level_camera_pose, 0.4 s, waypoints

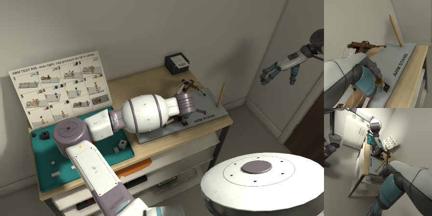R 605 793 903, -1 100 0, -100 -1 -1, 119, tips 21 -14 152, 30 130 154, 6 130 155. L 148 940 790, -2 100 4, -12 3 -99, 17, tips 21 -38 153, 34 -77 155, 9 -73 154. Base. Camera 1015, 3 75 67, 100 -4 0
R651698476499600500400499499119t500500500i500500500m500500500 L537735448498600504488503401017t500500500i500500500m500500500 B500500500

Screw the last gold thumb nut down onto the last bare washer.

L537736448499600503488503401002t501489498i499508498m500504498
